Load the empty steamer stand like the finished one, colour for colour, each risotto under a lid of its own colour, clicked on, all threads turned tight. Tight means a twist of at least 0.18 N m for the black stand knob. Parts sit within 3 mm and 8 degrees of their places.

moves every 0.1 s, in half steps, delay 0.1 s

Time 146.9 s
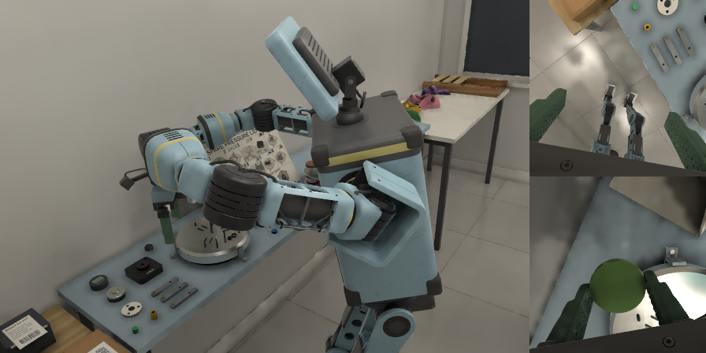C525 R421682623500600509600501495057e496618643 L433640485500600500495500600110e479588422

R579420510500534500500e559466551
R577440510500532498500e554476543
R565446509500530498500e548478534
R550460507500524498500
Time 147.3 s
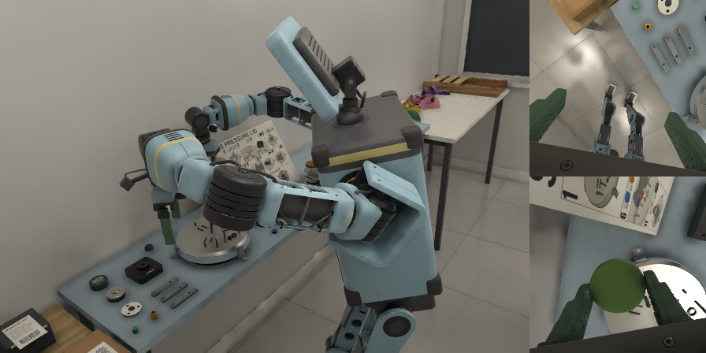C525 R435667625501600509597501474057e505612651 L433640485500600500495500600110e479588422

R534474504500516498500
R516486501
hold
R500500500
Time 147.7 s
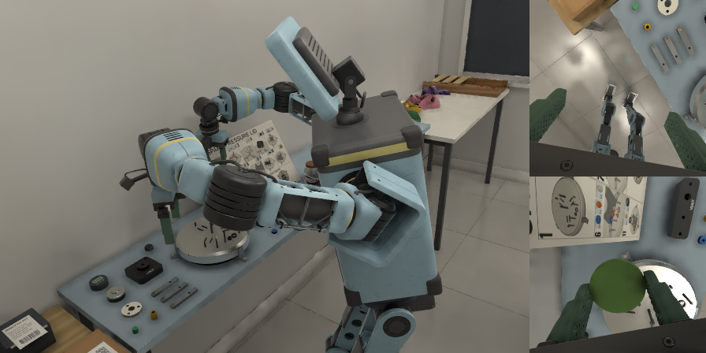C525 R443660626503600508593500462057e511610655 L433640485499600500495500600110e479588422

hold
hold
B501498496
B501494490
B502490483
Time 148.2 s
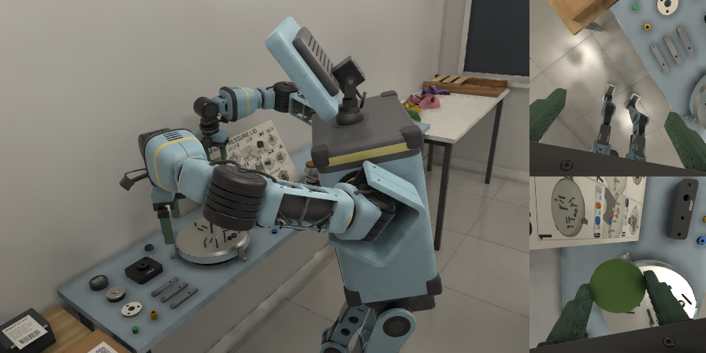C525 R444660627503600509593500462057e511610655 L433640485499600500496500600110e478588423

B503485476
B504481469
B505478463
B505475458
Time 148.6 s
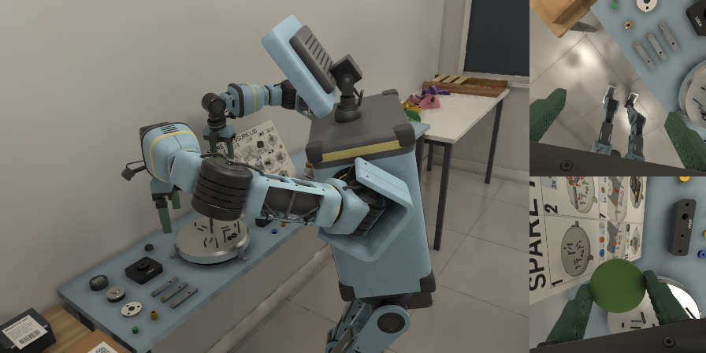C525 R450660640504600508590500456057e520610664 L430640500500600500503500600110e471588434

B506471453
B506468448
B506466443
B506465440
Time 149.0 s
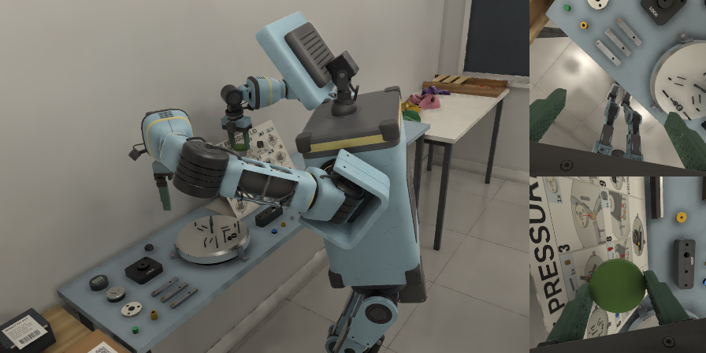C525 R470660670505600507582500442057e545610684 L427640534500600500519500598110e455588467

B507463438
B507462436
B507461436
B507461435
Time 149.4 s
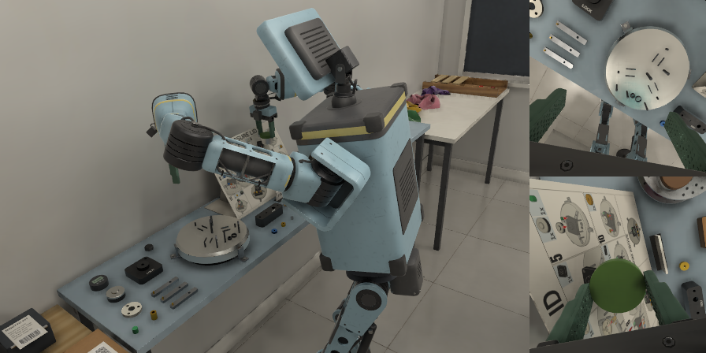C525 R494660696506600506571500430057e567610696 L429640570500600500535500594110e447588494

B507462436
B506463437
B506464440
B506465443
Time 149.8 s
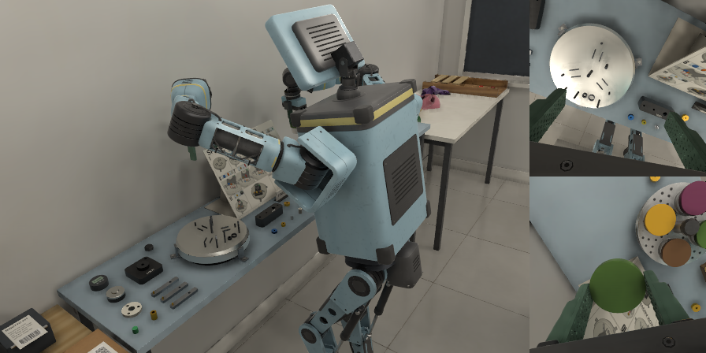C525 R528661722507600505556500417057e600610707 L440640610500600500552500585110e443588532

B506468447
B506471451
B505474456
B505477461
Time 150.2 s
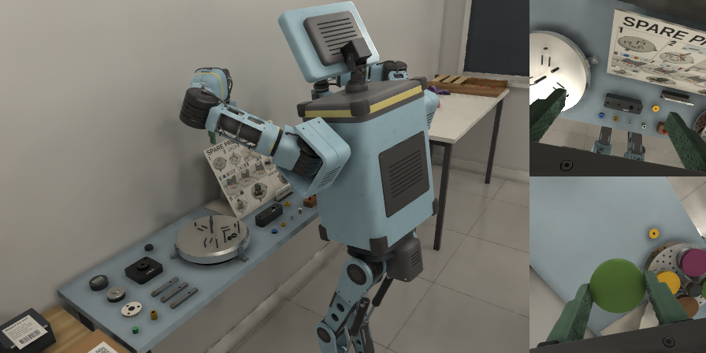C525 R560661738508600504542500409057e628610712 L455640642500600500565500576110e445588565

B504481467
B503485474
B503488481
B502492488
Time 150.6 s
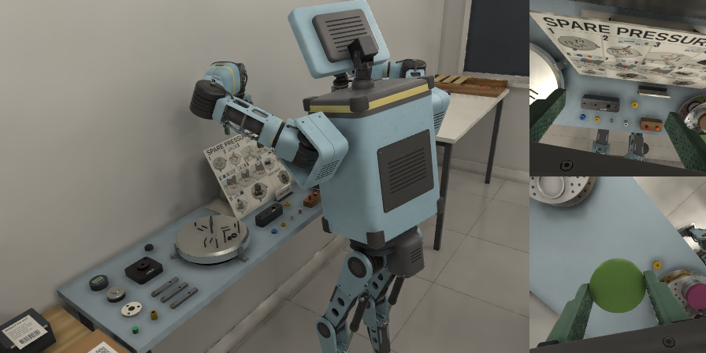C525 R581661745508600503532500405057e646610712 L467640660500600500573500569110e449588584

hold
hold
hold
hold
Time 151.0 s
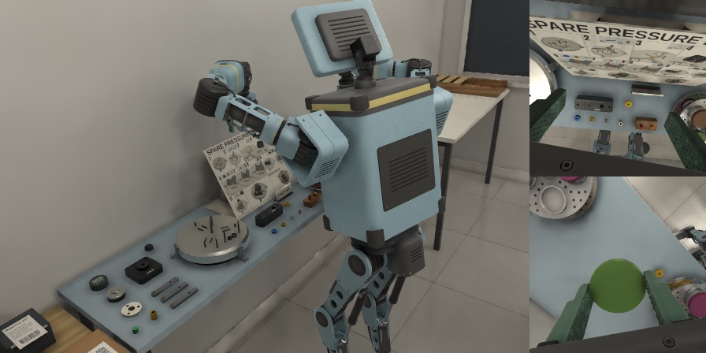C525 R586661746509600503530500405057e650610712 L470640664500600500574500567110e451588589

hold
hold
hold
hold
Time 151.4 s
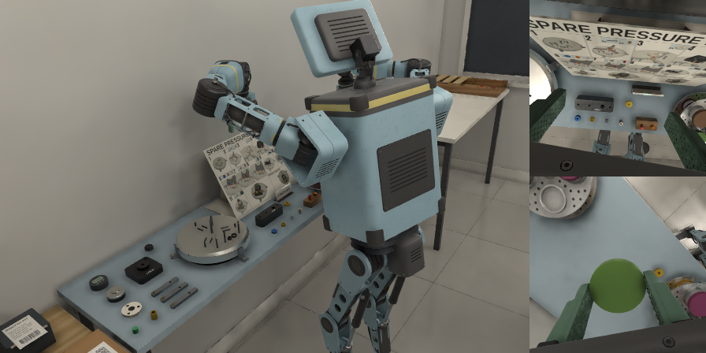C525 R585661746509600503530500405057e650610712 L470640664500600501574500567110e451588588

R509506512500502500500
R519516527500504500500
R532528542500506500500
R541536556500506500500
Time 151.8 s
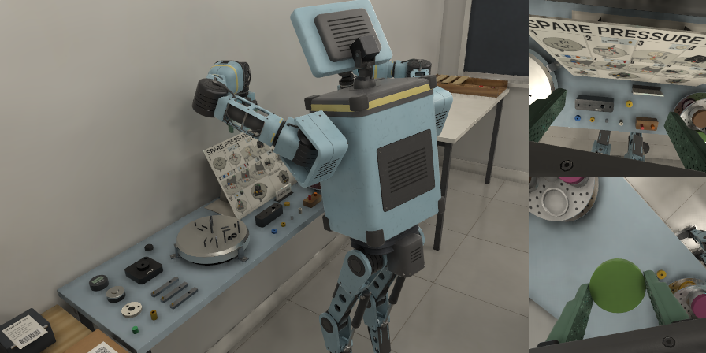C525 R587662748509600502529500404057e651611712 L470640664500600501574500567110e451588588

R550542570500508500500
R556548579500510500500
R558550583502510500500
R558550581502510500500e484516507
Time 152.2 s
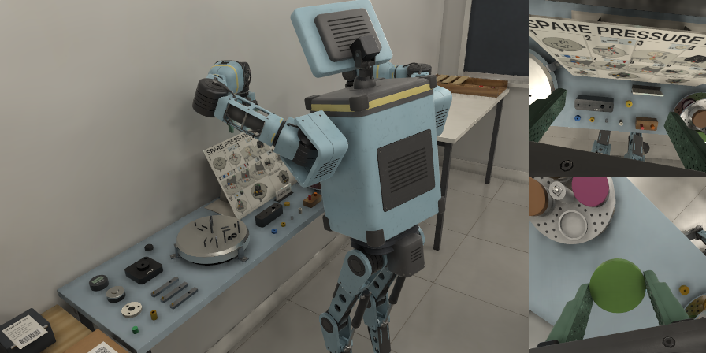C525 R598671763509600501523499403057e651616712 L470640664500600501574500567110e451588588

R552544572502508500500e476514507
R541536560502506500500e472516507
R530524545502506500500
R521522529500504500500
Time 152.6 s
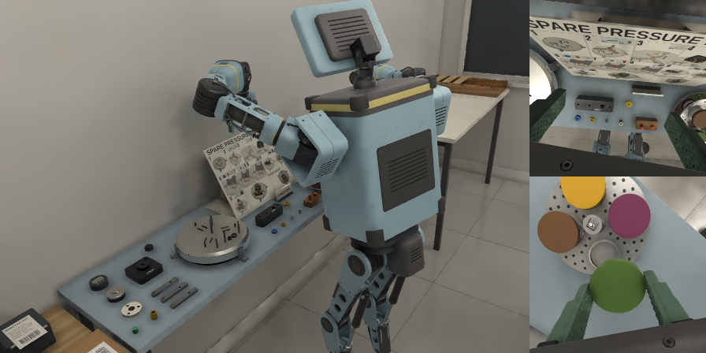C525 R610681780509600501516500401057e645620714 L470640664500600501574500567110e451588588

R509508518
hold
hold
R500500498
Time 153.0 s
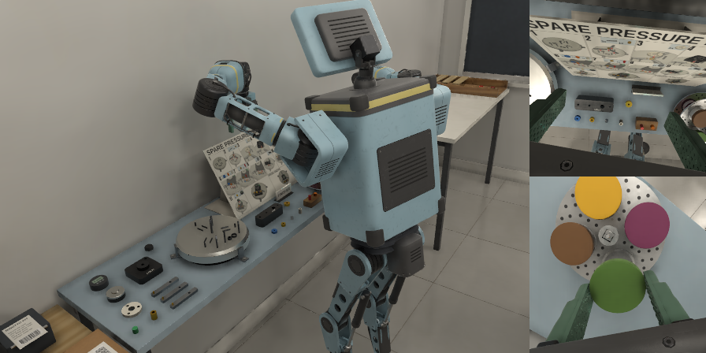C525 R612683783508600501515500401057e644621715 L470640664500600501574500567110e451588588

hold
R500508500
R498524502
R498538502
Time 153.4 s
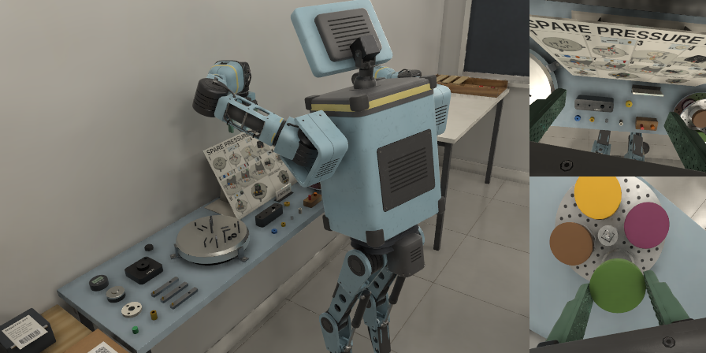C525 R612684783508600502515500401057e644622715 L470640664500600501574500567110e451588588

R498548500
R498546500
R498538500
R500526500
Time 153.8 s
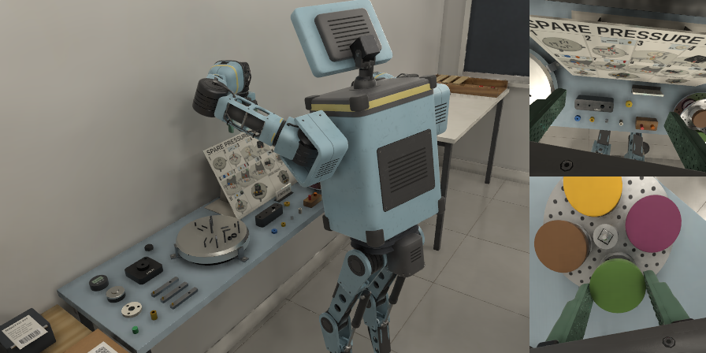C525 R611694783509600501515500401057e642626715 L470640664500600501574500567110e451588588

R500518500
R500512500
hold
hold
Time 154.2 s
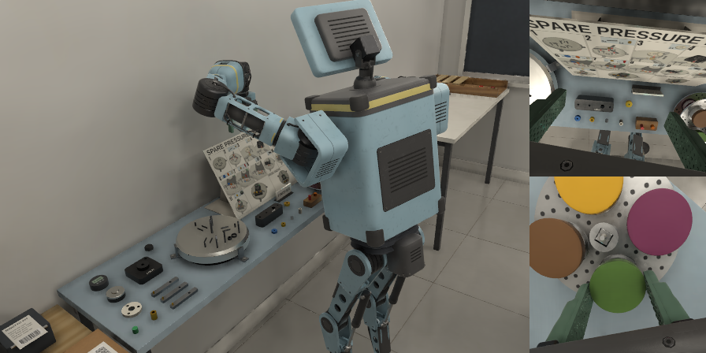C525 R611698783509600502515500401057e641628715 L470640664500600501574500567110e451588588

hold
hold
R502502500500500500515
hold
R500500500
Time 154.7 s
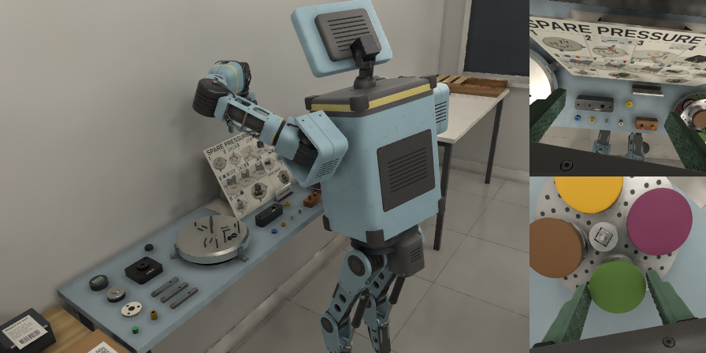C525 R611698783509600502515500401069e641628715 L470640664500600500574500567110e451588588

hold
R500498498
hold
hold
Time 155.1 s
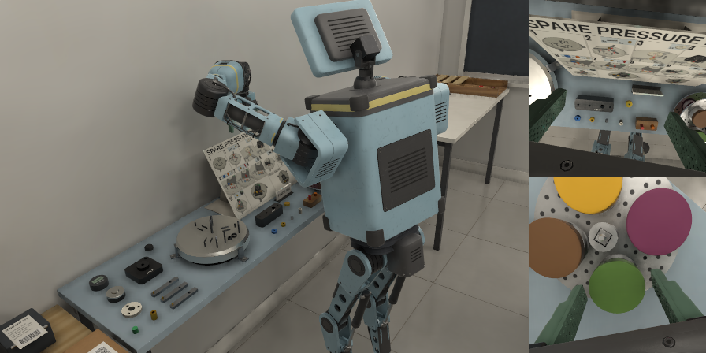C525 R611698783509600502515500401072e641628715 L470640664500600501574500567110e451588588

hold
R500482498 L487502489500496500500
R500462496 L471502475500492500500
R499442484500498500500e526466497 L452506458500488500500
R498432468500496500500e540460494 L439512447500484500500
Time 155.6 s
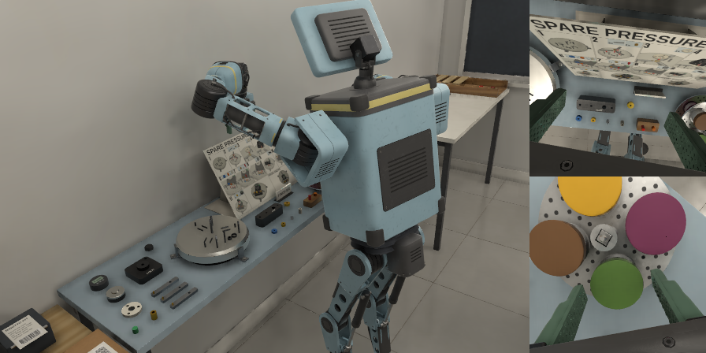C525 R611694783509600502515500401072e643627715 L467641661500600501572500569110e449589586

R499434446500494500500 L427522436500478500500
R499442430498492500500 L420532430500476500500
R500454424498492500500 L418544428498476500500e480532425
R498466426500492500500 L418550430498478500460e484534429
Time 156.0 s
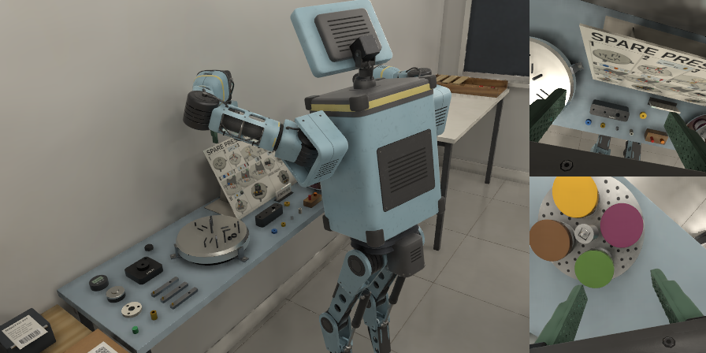C525 R611680772509600502519500402072e655619711 L451645648500600501561499579110e444595571

R497478442500494500500 L421554432500478500460e489534432
R498486460498496500500 L423560432500478500460
R499490480 L423556434500478502460
L423560434498478500473
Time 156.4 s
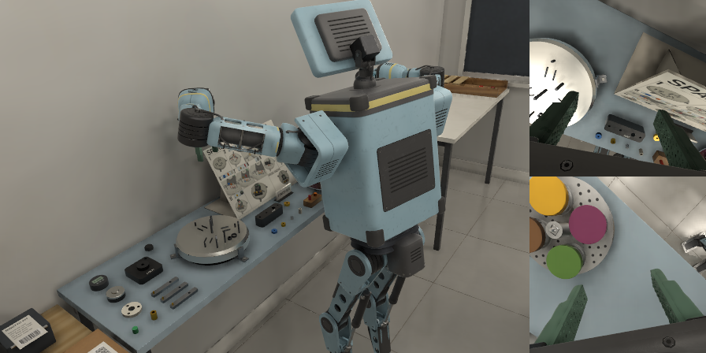C525 R611674759508600503524501403072e664617707 L434657633500600501547499588077e441602556

R500502500 L423560434500478500500
L423558434500478502500
L423558432500478502500
L423558432500478500500
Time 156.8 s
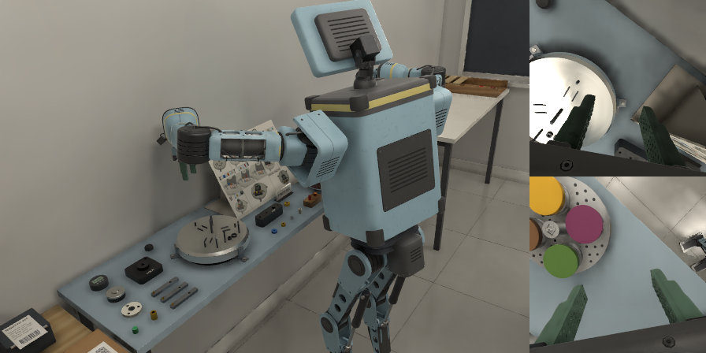C525 R611674759508600502524500403072e664617707 L417669619500600500531500595050e441611545

L423558434500478500500e503518478
L423558434498478500500
L423558434500478502500
L425558434500478502500
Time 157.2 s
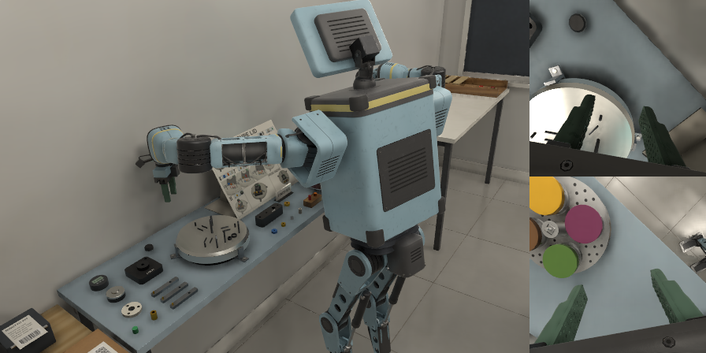C525 R611674758508600502524500403072e664618707 L400682605500600500515500599050e441616540

L427564436500480500500
L431570441500482500500
L446574453500484502500
L462570468498490502500
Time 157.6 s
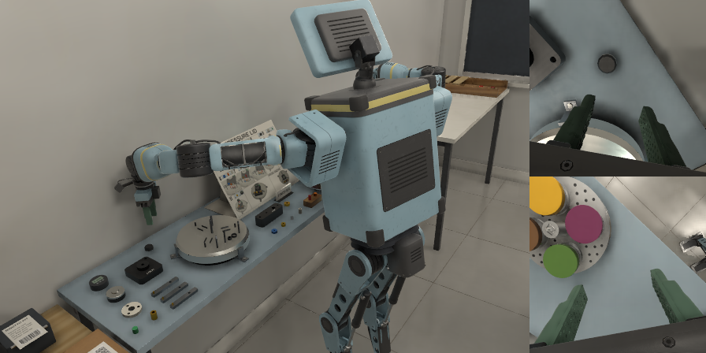C525 R611674758508600502524500403072e664618707 L384696591501600500500500600050e441620543

L479558483500494502500
L490542495
L496522498
hold
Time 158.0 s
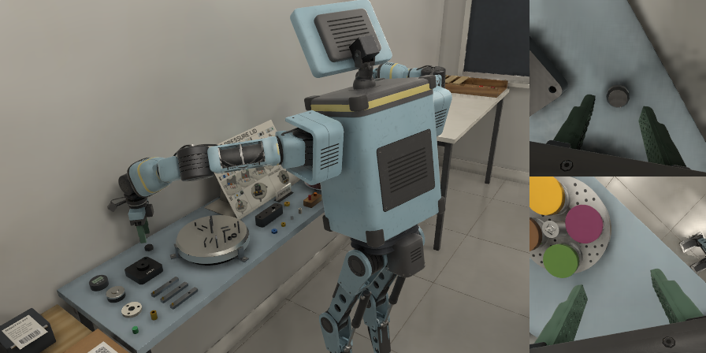C525 R611674759508600502524500403072e664618707 L378709586500600500494500600050e440626548

hold
R500500500 L506518502
L508538502
L508546502
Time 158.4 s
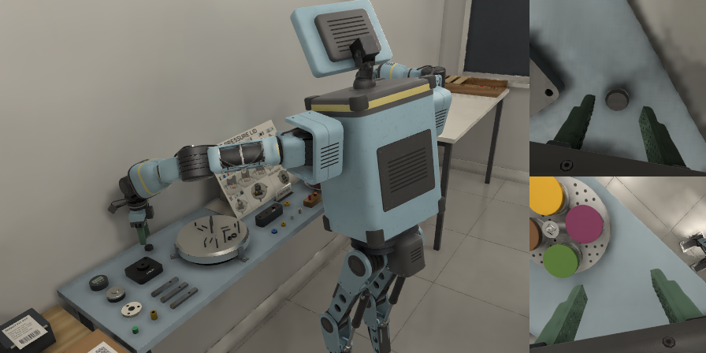C525 R611674759508600502524500403072e664618707 L379711586500600501494499600050e439626548

L504540502
L502528500
L500516500
L500508500
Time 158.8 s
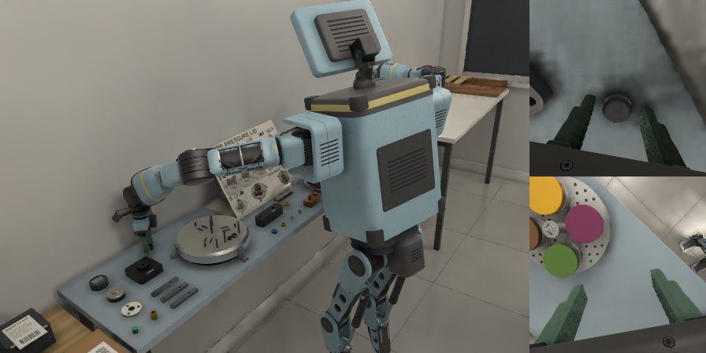C525 R611674759508600502524500403072e664618707 L380720586500600500494500600050e439630551

hold
hold
L500500500498500500473
hold
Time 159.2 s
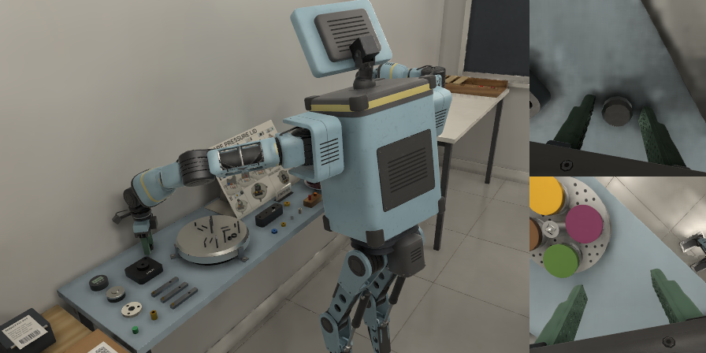C525 R611674759508600502524500403072e664618707 L380721586500600500494500600050e439631552

L500500500500500500500
hold
hold
L500500500500500500492
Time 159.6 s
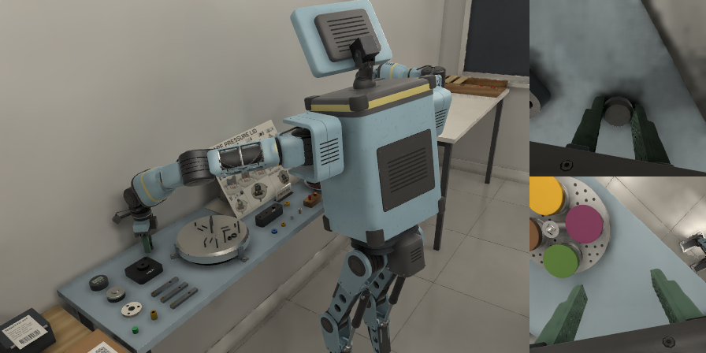C525 R611674759508600502524500403072e664618707 L380721586500600500494500600030e439631552

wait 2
L500480500
L502458502
L508432506500496500500
L517416511500492498500
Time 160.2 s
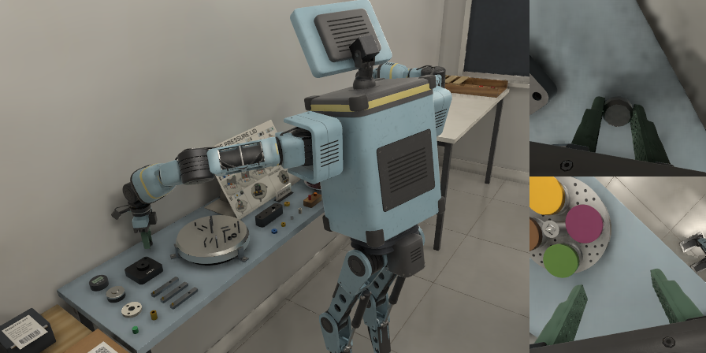C525 R611674759508600502524500403072e664618707 L380715587500600500494500600030e439628549

L529410521500486498500
L544418532500478500500
L560434545500470500500
L573450552500464500500
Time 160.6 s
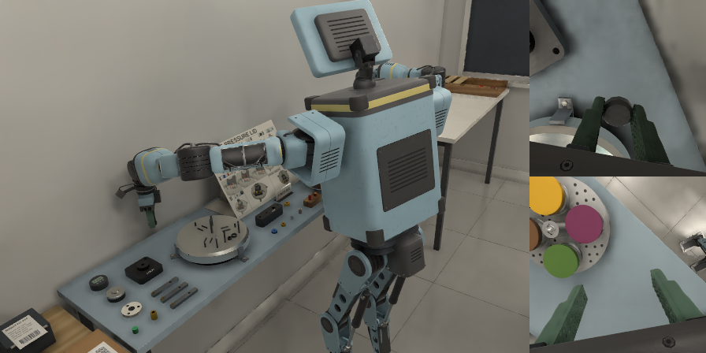C525 R611674758508600502524500403072e664618707 L388696592499600500481500598030e441622541

L579464560500460500500e504484492
L583472562500458500500e498484506
L585476564500458498500
L585478562500456498500
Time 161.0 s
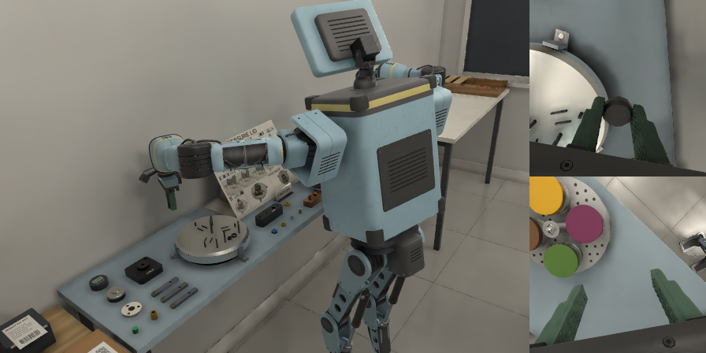C525 R611674758508600502524500403072e664617707 L405689605499600500453500588030e442618538

L583474564502456500500
L585476564500458500500
L585476564500458500500e494476536
L585476562500456500500
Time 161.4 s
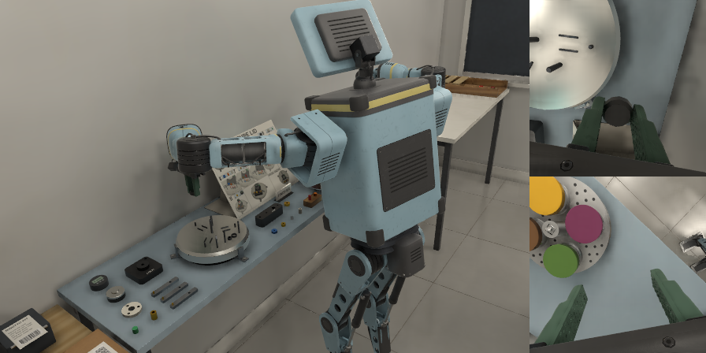C525 R611674758508600502524500403072e664617707 L424683618500600500428500569030e441616543

L585474564500456500500
L585476564500458500500
L583476562502458500500
L585478562502456500500e501472564
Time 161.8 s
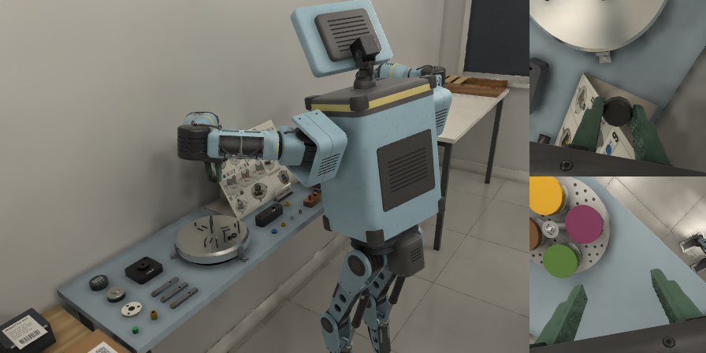C525 R611674759508600502524500403072e664617707 L442678632499600500410500543030e440611554

L585482564500456500500e506468576
L585486564500456500500e510470582
L585492564502456500500e514478581
L587500564502456500500e518484585
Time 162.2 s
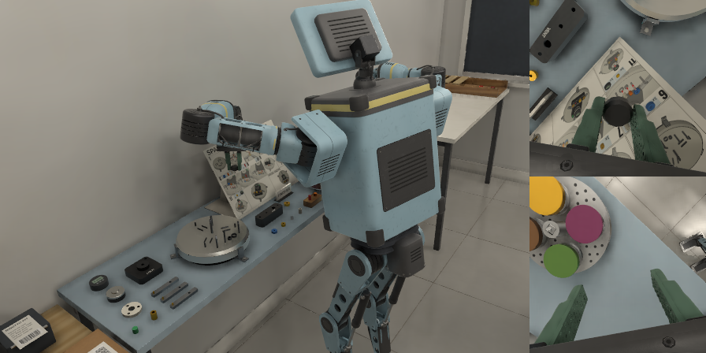C525 R611674759508600502524500403072e664617707 L461674645499600500401499512030e441605570

L585506564500456500500e524484589
L585514564500458500500e531490593
L585518564502458500500e537496592
L585518564502456500500e540498588
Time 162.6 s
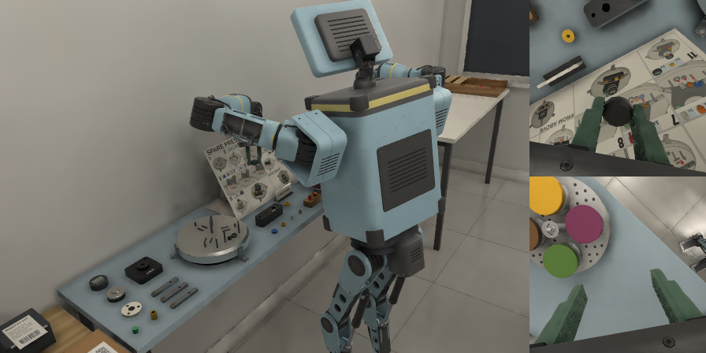C525 R611674759508600502524500403072e664617707 L480676659500600500402500480030e446602590

L585520562502456500500e549502590
L585522564502458500500e554504587
L585518564502458500500
L585520562500458500500
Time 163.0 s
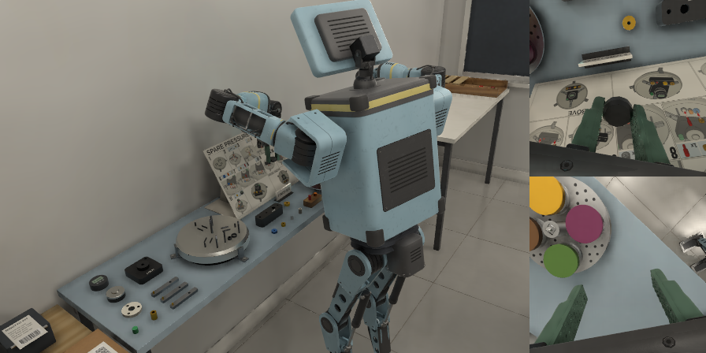C525 R611674759508600502524500403072e664617707 L499681673500600500413500450030e456602609

L575516556500462500500
L564514547502468500500
L548512534502476500500
L531508524502484500500
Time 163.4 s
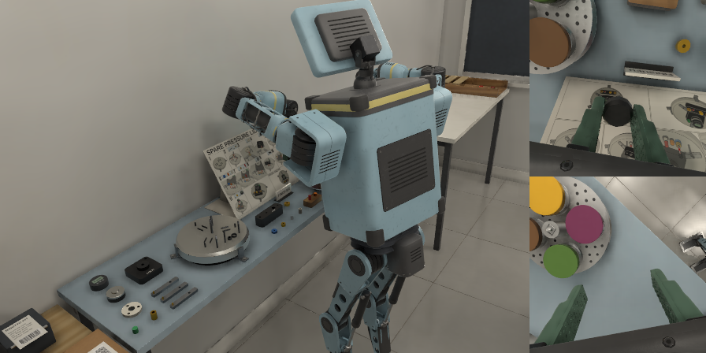C525 R611674759508600502524500403072e664617707 L515685685500600500431500428030e471605626

L515504513500492500500
L504500504
hold
hold
hold
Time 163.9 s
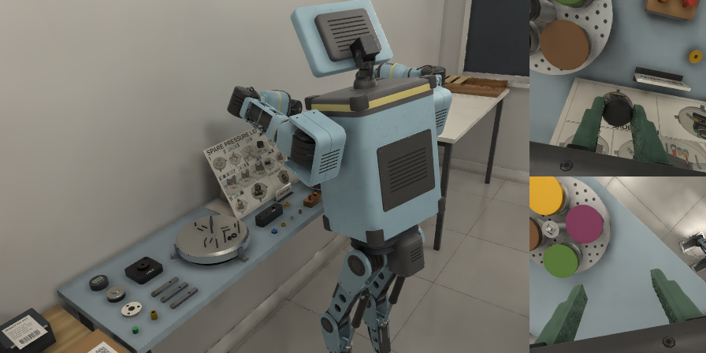C525 R611674758508600502524500403072e664617707 L517685686500600500433500425030e473606628

hold
B500499500
B501497499
B503494497
B505490495
B507487493
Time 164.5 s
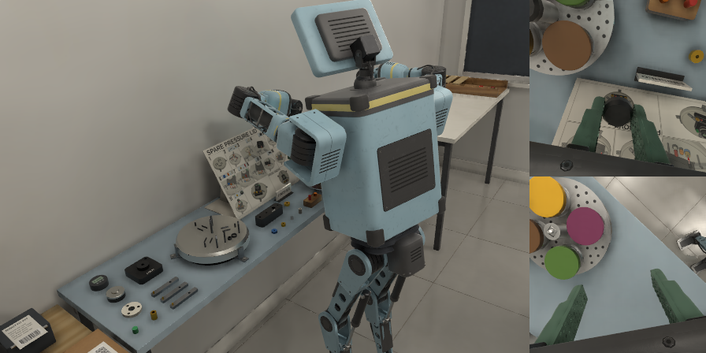C525 R612674760508600502523500403072e667617709 L519685688500600500433500426030e475605631

B508484492
B509481491
B510477489
B511475488
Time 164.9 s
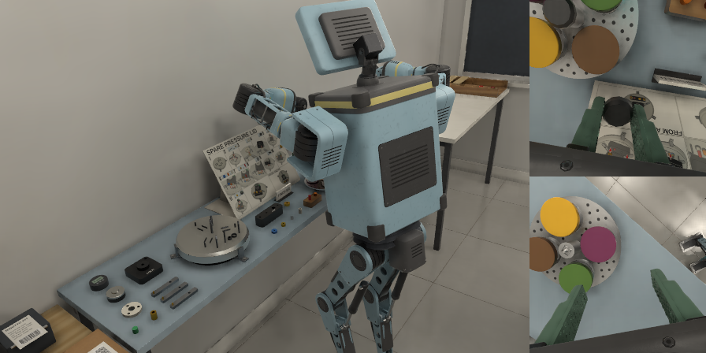C525 R621674766508600502521500402072e674617714 L525685697500600500431500428030e481605641

B513473487
B514470485
B515467484
B515466483
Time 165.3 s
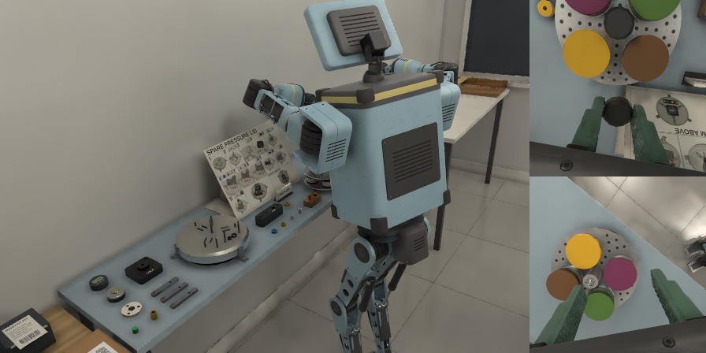C525 R633674774508600502517500402072e683617719 L535685708500600500429500430030e487605653

B516465483
B517463482
B517462481
B518461481
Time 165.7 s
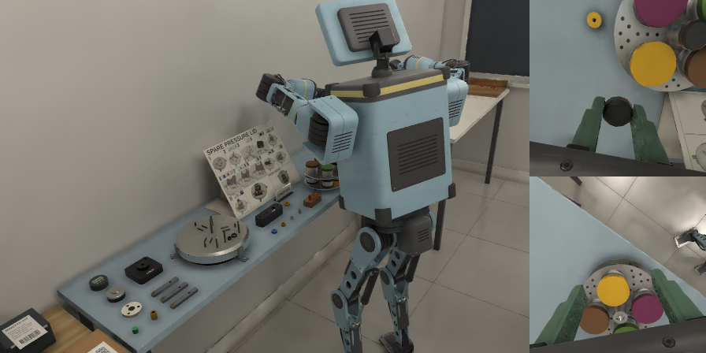C525 R651674785508600501512500401072e699617728 L550685725500600500425500434030e499605672

B518461481
B518460481
B518460481
B518461481
